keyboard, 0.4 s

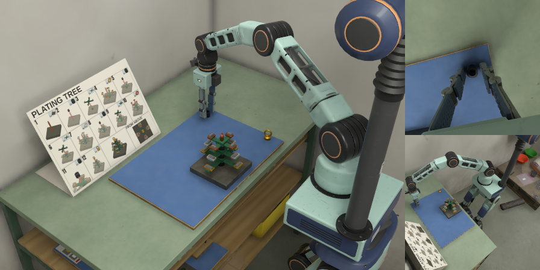R 14 1114 1591, 0 100 0, 61 0 79, 36. Base. Camera 1156, 0 61 79, 100 0 0

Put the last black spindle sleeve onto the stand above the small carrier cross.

> x20
